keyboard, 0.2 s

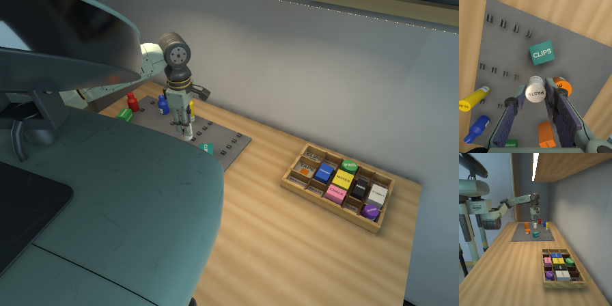R -137 551 660, 0 100 0, -23 0 -97, 34. Base. Camera 677, 0 71 70, 100 0 0

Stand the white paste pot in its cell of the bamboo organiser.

> d31 r18 s10 e5 x10
